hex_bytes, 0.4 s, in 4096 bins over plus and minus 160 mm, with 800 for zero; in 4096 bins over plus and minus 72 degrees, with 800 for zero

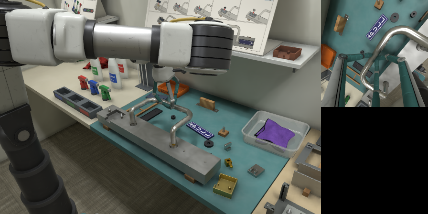R 5 534 881, 15 97 18, -65 23 -72, 14, tips 0 -16 197, 3 11 196, -4 11 196. Base. Camera 672, -4 52 85, 100 8 0

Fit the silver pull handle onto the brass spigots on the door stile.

7FE80E8128267FD800C4C800800800800800800800800800800800800
